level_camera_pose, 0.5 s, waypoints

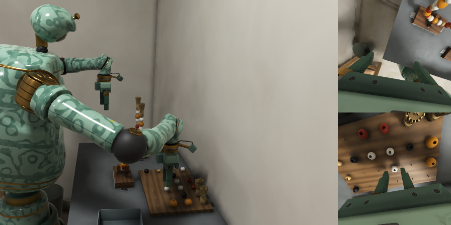R 23 525 1020, 0 100 0, 23 0 -97, 33. L -305 369 1493, 0 100 -1, 36 -1 -93, 110. Base. Camera 583, 1 25 97, 100 -6 0
R506631505500600500523500403033 L424592623500600499536499407110 B500500500

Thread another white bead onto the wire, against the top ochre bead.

R506638505500600500523500403033
